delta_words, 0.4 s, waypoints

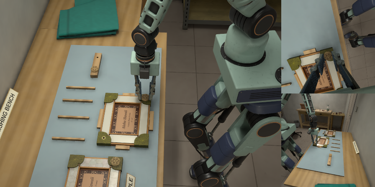R 7 980 892, 0 100 0, 100 0 -7, 27. Base. Camera 1037, -1 74 67, 100 1 0

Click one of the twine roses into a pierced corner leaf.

R down 10 tipaway 0 close 8 B500500500
